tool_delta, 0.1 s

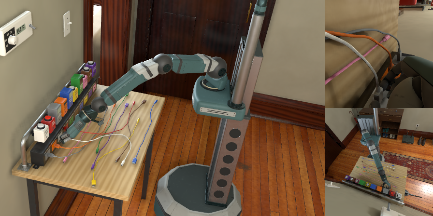R -343 1183 1468, -71 66 24, -22 10 -97, 11, tips 18 29 107, 18 66 108, 7 43 70. Base. Camera 1216, 6 55 83, 99 -11 0

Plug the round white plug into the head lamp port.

R500500493500500500501t500500500i500500500m500501503 B500500500
